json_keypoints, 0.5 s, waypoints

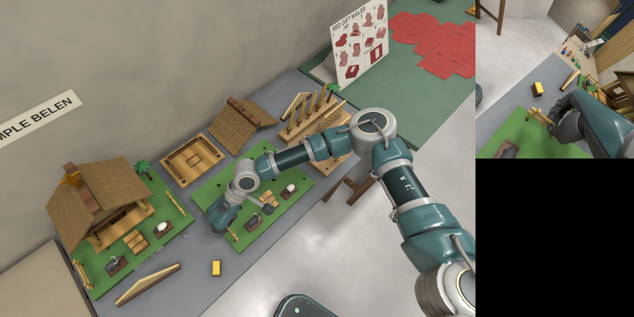R 510 -133 84, 0 0 -100, 24 97 0, 1, tips 15 37 124, 23 53 125, 6 53 126, -10 40 60, -21 38 55. Base. Camera 335 32 897, 29 -42 -86, -84 -54 -2
{"arm": {"points": [509.6, -132.5, 204.1, 507.4, -142.9, 84.1, 512.5, -122.3, 84.1], "thumb": [15.3, 36.6, 124.1], "index": [23.3, 53.1, 124.7], "middle": [6.4, 52.5, 126.0], "ring": [-10.0, 39.9, 60.3], "little": [-20.5, 38.4, 54.6]}, "base": [0.0, 0.0, 0.000]}

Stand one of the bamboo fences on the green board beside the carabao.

{"arm": {"points": [504.6, -134.0, 202.0, 508.0, -142.7, 81.9, 512.8, -123.3, 82.3], "thumb": [17.2, 50.9, 118.7], "index": [22.0, 47.6, 122.9], "middle": [5.7, 45.0, 122.5], "ring": [-10.3, 40.2, 61.0], "little": [-20.0, 38.2, 55.2]}, "base": [0.4, -1.2, 0.000]}
